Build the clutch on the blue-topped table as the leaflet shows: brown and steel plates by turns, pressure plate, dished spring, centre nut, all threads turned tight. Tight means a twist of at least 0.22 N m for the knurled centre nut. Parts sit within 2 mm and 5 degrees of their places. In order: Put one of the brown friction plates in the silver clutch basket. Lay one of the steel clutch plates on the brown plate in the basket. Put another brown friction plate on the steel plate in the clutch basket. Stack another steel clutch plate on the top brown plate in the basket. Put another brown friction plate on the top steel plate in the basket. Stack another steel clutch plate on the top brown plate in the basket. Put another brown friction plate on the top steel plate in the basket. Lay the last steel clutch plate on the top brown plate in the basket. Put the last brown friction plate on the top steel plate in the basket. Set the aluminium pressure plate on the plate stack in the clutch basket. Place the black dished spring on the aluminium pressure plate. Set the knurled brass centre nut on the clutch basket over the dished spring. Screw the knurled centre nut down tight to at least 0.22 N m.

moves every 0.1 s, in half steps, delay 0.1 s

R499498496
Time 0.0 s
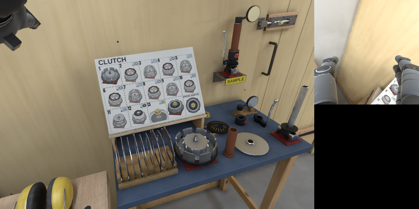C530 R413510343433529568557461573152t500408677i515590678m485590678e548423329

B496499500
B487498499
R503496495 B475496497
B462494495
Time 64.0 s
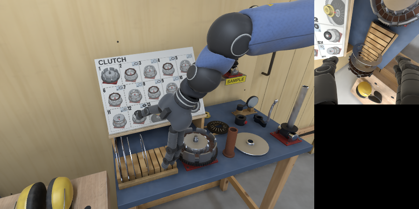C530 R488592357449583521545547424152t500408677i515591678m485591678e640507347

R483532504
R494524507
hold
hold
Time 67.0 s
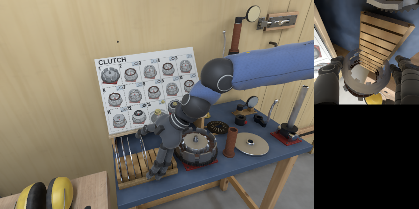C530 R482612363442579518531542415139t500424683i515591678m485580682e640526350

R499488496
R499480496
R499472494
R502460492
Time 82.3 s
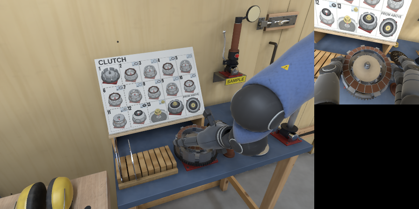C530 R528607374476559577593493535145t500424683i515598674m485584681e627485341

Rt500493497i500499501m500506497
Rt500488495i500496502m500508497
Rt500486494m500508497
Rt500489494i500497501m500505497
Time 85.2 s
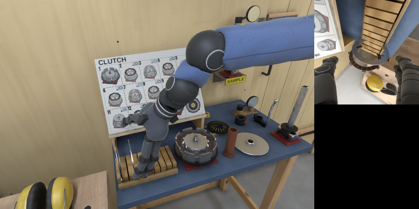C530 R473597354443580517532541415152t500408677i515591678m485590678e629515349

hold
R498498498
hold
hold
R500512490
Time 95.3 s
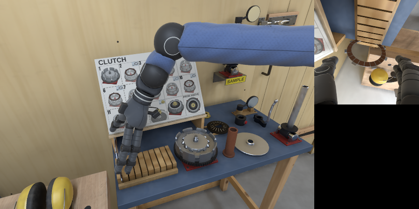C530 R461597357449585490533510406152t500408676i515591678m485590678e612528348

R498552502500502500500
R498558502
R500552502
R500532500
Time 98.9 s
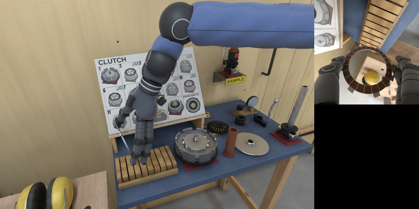C530 R471589357457590500552525418138t500426683i515591678m485582680e616514347

R580514516556452462500
R586510518558452462500e502426484
R590508519557452464500e509434486
R596504520557452464500e522442486
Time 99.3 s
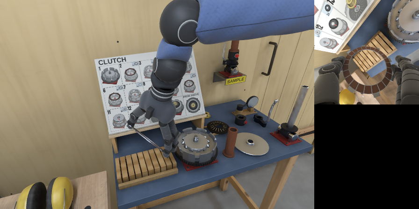C530 R490592363476592530585535460138t500426683i515591678m485582680e618495343

R598508518557452464500e525454487
R598506520556454463500
R598508520557454464500
R598510520557454464500
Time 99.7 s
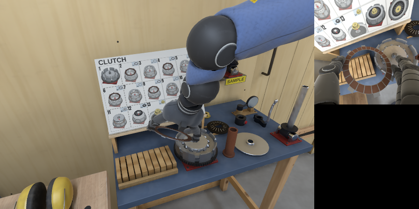C530 R508593368481581555597523499138t500426683i515591678m485582680e624487341

R594514518553456465500
R569532512539468474500
R537550507522482486500e512530511
R514550501510494494500e495532511
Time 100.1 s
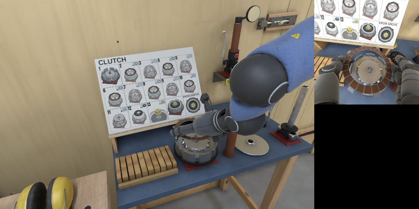C530 R527598374476561576594495534138t500426683i515591678m485582680e633488342

R502532498
R499514496
hold
hold
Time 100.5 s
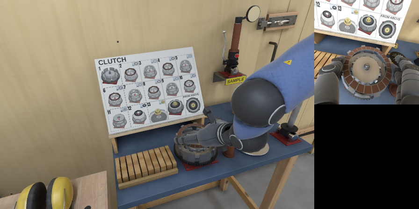C530 R528605374476559577593492535138t500426683i515591678m485582680e632490343

hold
R498506498502498500500
R498512498502496502500
hold
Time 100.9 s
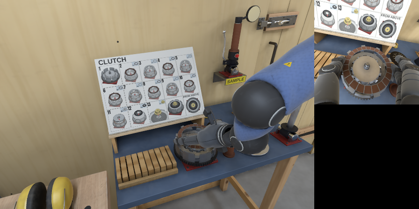C530 R528606374475559577593493536138t500426683i515591678m485582680e632491343

R498500498
hold
hold
R500498498t500510502m500488503
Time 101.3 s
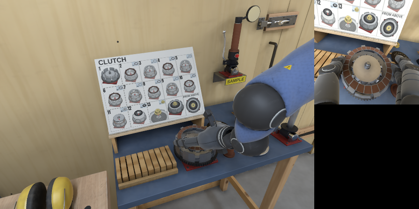C530 R528607374474558577593493536138t500426683i515591678m485582680e633492344

R500500498t500503501m500496501
Rt500499500i500501500m500501500
R499500496t500498499i500502499m500502500
Rt500497499i500504498m500503500
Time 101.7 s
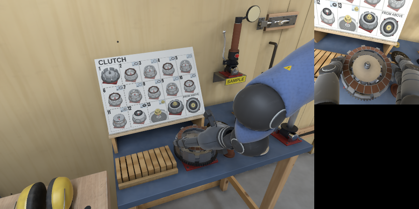C530 R528607374474558577593493536141t500424683i515591678m485584680e633493344

Rt500496499i500504498m500503500
hold
Rt500492497m500505498
Rt500488495m500506497
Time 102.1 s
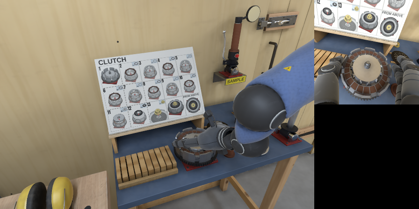C530 R528607374474558577593493536149t500420682i515595676m485588680e633493344

Rt500487494m500506497
Rt500490495
Rt500494497
Rm500501499
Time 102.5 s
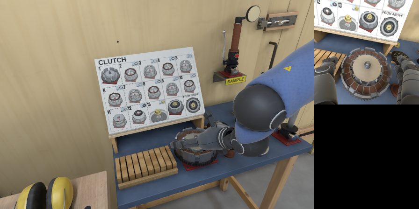C530 R528607374474558577593493536152t500406676i515595676m485594677e633493344

Rt500498499m500501499
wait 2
Rt500501500i500499500m500499500
Rt500502501i500497501m500498501
Rt500503502i500496502m500497502
Rt500503502m500497502
hold
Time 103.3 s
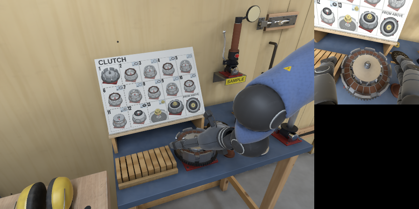C530 R528607374474558577593493536152t500406675i515593677m485593676e633493344

hold
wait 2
R498490498t500508500i500492500m500492500
R498484498t500512500i500487500m500487500
R498480498t500511500i500488500m500488500
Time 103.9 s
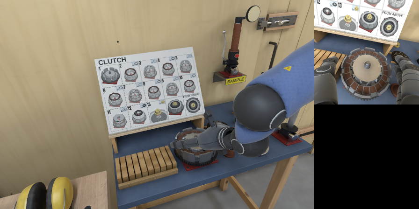C530 R528607374474558577593493536152t500410677i515589678m485588678e633493344

R501480496500498500500t500509500i500489500m500489500
R510476492496496499500t500507500i500488500m500489500
R519472488493492496500t500506500i500488500m500489500
R525470487489490495500t500506499i500488500m500489500
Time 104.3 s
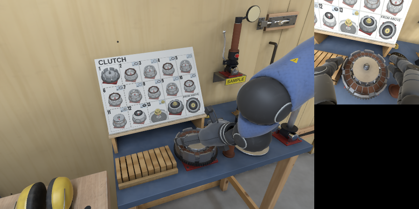C530 R529603374473559576592494538125t500424677i515572678m485572678e637490343

R529468488487490495500t500507499i500488500m500489500
R536466488485488493500t500508500i500488500m500488500
R538466484483486492500t500508500i500488500m500488500e592486482
R543464483483484492500t500509500i500488498m500488500e601486478
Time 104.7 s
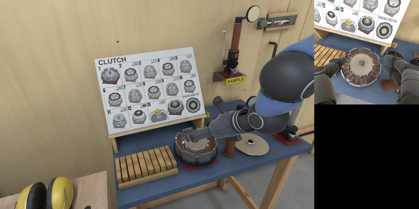C530 R535598372471566569589493545103t500432677i515557678m485558678e652487341

R545464482481484492500t500509500i500488492m500488494
R546468486481484492500t500510500i500488487m500488489
R550476489480484489500t500510500i500488485m500487483
R551482491480486489500t500510499i500490490m500489488
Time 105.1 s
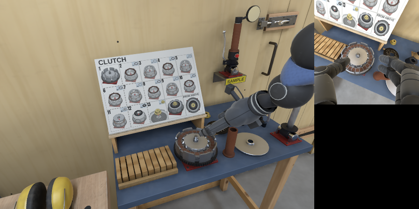C530 R545591368468576557583494555075t500443677i515540670m485542672e671483337

R551486491480486489500t500512490i500497495m500497493
R552492496480488487500t500512485i500498498m500498498
R554498498480488487500t500511484m500498499e550502481
R553508500481490485500t500509494m500498499
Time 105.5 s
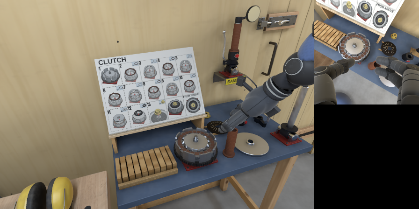C530 R556589367469585543577495564050t500459668i515532660m485533660e685484332

R555514502481490485500t500502504i500495499m500495499
R552516506481492485500t500497503i500499500m500499500
R550518507483492486500t500500496
R549520511483492484500t500503495m500502501
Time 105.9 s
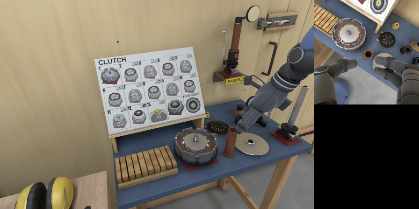C530 R567592368475593529571497570042t500465664i515529659m485529659e692485330

R546524513483492484500t500500498m500501500
R542526516485494486500t500503499i500497499m500497499e495506505
R539528519487496487500t500502499i500501500m500501500
R529530525487498487500
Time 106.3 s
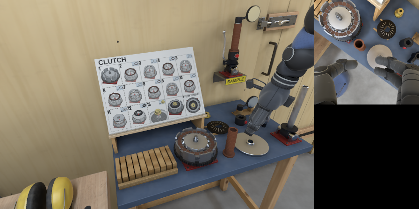C530 R578598371484597517567498574041t500466660i515530660m485530660e693486330

R524536530489500487500m500502501
R519538533490502490500
R517536533490502490500
R514532530492500490500
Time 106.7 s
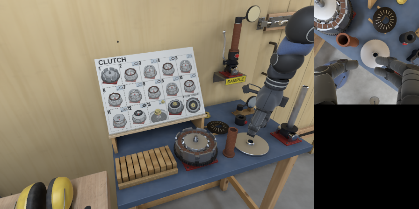C530 R583605377492599508567500575040t500468659i515531659m485531660e688488333

R513528525494500492500
R511526523494500492500
R510526519495502493500
R506522512497502495500e477508511
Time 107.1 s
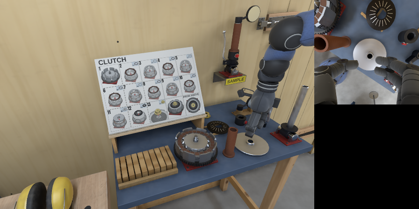C530 R586612383498600501567500575040t500468659i515531660m485531660e681491336

R502514502
R500510498
R500512498
hold
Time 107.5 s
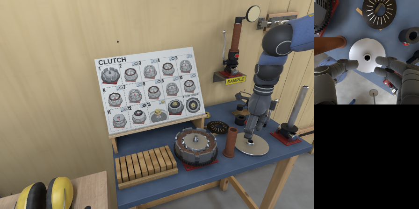C530 R587617385500600500567500574040t500468659i515531660m485531660e678492338

R498502498
hold
hold
R501508496
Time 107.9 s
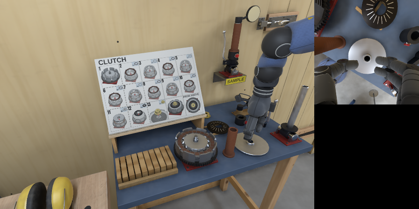C530 R587618385500600500567500574040t500468659i515531660m485531660e678493338

R503522495
R505538495
R503542497
R501536496
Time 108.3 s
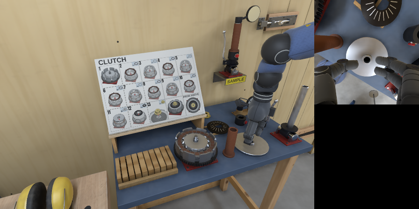C530 R588624385500600500567500574040t500468659i515531660m485531660e678495339

R499524496502498500500
R498510498
hold
hold
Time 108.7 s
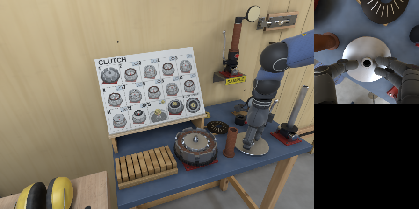C530 R588629385500600501567500575040t500468659i515531660m485531660e678499340

Rt500505500i500496501m500496500
Rm500495500
Rt500505500i500495500m500495500
Ri500495500m500495500
Rt500502500i500495500m500495500
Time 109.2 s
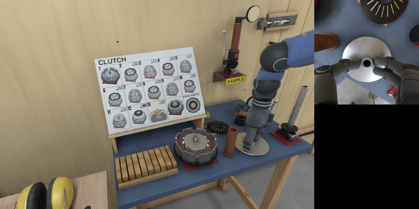C530 R588629385500600501567500575030t500473659i515526660m485526660e678499340

Rt500502500i500495500m500495500
Rt500503500i500495500m500495500
Rt500503500i500495500m500495500
Rt500504500i500499500m500495500
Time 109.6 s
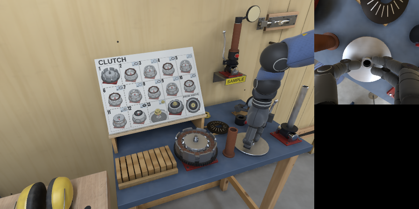C530 R588629385500600501567500575023t500476659i515521660m485521660e678499340

Rt500499499i500499499m500499499
Rt500504497i500496497m500496497
Rt500507495i500492496m500493496
Rt500508496i500493497
Rt500509496i500492497m500493497
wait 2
R498490498
R498480498
